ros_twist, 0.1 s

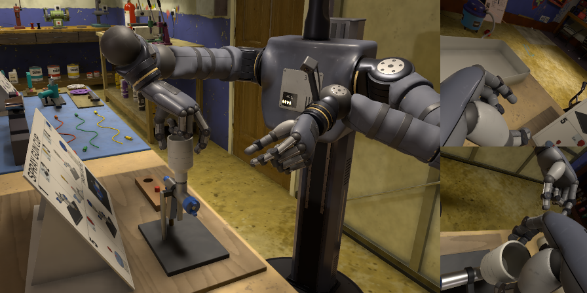R 577 -22 1033, -1 0 -100, -48 88 1, 58, tips 15 10 124, 24 83 125, 6 83 125, -10 40 66, -21 39 59. L 551 141 1043, 64 -64 -43, -71 -71 0, 23, tips 16 -20 125, 15 -74 126, 6 -43 74, -10 -40 66, -22 -39 59. Base. Camera 1115 513 1311, -73 -59 -35, -63 78 1

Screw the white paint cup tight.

right_twist: {linear: {x: 0.000, y: 0.000, z: 0.000}, angular: {x: 0.00, y: 0.00, z: 0.00}}
right_gripper: {position: 0.051}
right_thumb: {thumb_x: 0.001, thumb_y: 0.056, thumb_z: 0.000}
right_index: {index_x: 0.000, index_y: -0.050, index_z: 0.000}
right_middle: {middle_x: 0.000, middle_y: -0.050, middle_z: -0.003}
right_ring: {ring_x: 0.000, ring_y: 0.000, ring_z: 0.000}
right_little: {little_x: 0.000, little_y: 0.000, little_z: 0.000}
left_twist: {linear: {x: 0.000, y: 0.000, z: 0.000}, angular: {x: 0.00, y: 0.00, z: 0.00}}
left_gripper: {position: 0.023}
left_thumb: {thumb_x: 0.000, thumb_y: 0.000, thumb_z: 0.000}
left_index: {index_x: 0.000, index_y: 0.000, index_z: 0.000}
left_middle: {middle_x: 0.000, middle_y: 0.000, middle_z: 0.000}
left_ring: {ring_x: 0.000, ring_y: 0.000, ring_z: 0.000}
left_little: {little_x: 0.000, little_y: 0.000, little_z: 0.000}
cmd_vel: {linear: {x: 0.000, y: 0.000}, angular: {z: 0.00}}
